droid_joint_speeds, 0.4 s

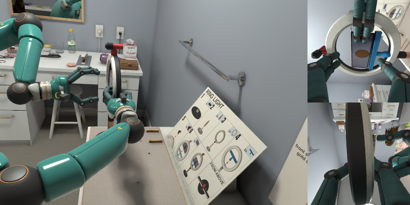R joints 83 85 -49 90 5 52 -3, 589 -177 1034, 20 98 6, -98 20 0, 2, tips 0 -9 145, 12 10 146, -12 10 146. L joints 153 19 -103 111 -147 106 -55, 532 -124 1037, 100 -4 2, 2 2 -100, 90, tips 0 54 145, 12 -53 147, -12 -52 147. Torso joints 332. Base. Camera 284 -869 1372, 51 74 -44, 85 -52 12

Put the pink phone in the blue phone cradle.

[-0.02, -0.02, -0.01, -0.02, -0.01, 0.03, -0.03, 1.00, 0.000, 0.000, 0.000, 0.000, 0.000, 0.000, 0.000, 0.000, 0.000, 0.00, 0.00, 0.00, 0.00, 0.00, 0.00, 0.00, 0.28, 0.000, 0.000, 0.000, 0.000, 0.000, 0.000, 0.000, 0.000, 0.000, 0.000, 0.000, 0.000, 0.000]
